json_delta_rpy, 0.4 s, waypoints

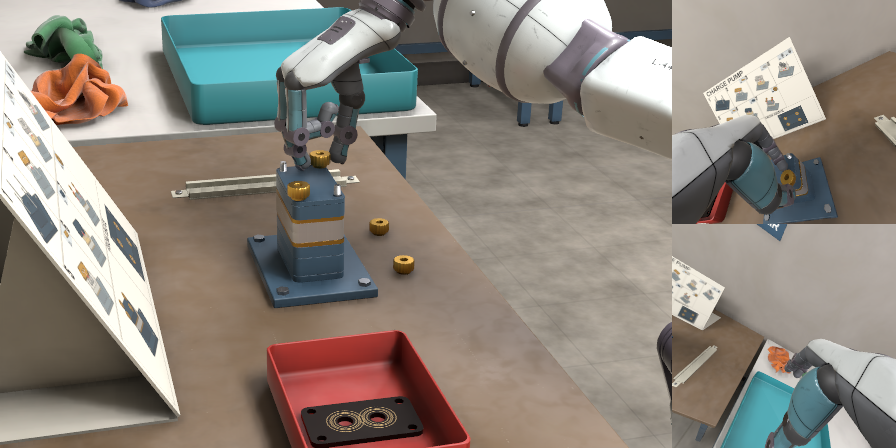R 545 -429 445, 0 0 -100, 100 0 0, 119, tips 21 -14 152, 30 130 154, 6 130 155. L 690 121 136, 0 -1 -100, -92 -39 0, 12, tips 20 -34 153, 23 -79 155, 9 -54 93. Camera 837 1342 585, -12 -91 -40, -99 13 1

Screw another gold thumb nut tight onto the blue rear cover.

{"right": {"position": {"x": 0.1, "y": 0.0, "z": -0.9}, "rotation": {"roll": 0.1, "pitch": 0.0, "yaw": 0.0}}, "left": {"position": {"x": -2.1, "y": -0.6, "z": -1.0}, "rotation": {"roll": 0.8, "pitch": 0.3, "yaw": 18.7}, "grip": 0.00, "thumb": {"thumb_x": 1.6, "thumb_y": -6.6, "thumb_z": -0.9}, "index": {"index_x": 1.3, "index_y": 8.0, "index_z": 0.0}, "middle": {"middle_x": 0.0, "middle_y": 0.3, "middle_z": -0.6}}}
